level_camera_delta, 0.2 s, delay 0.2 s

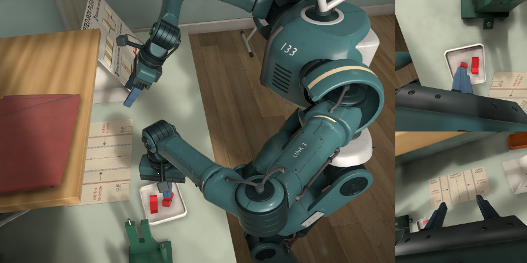R -218 646 837, -56 83 -5, -9 0 100, 70. L -113 800 609, -1 100 1, -99 -1 13, 0. Base. Camera 869, -3 69 72, 100 4 0

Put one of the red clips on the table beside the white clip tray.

R500500500 L499510505501504506529 B500500500
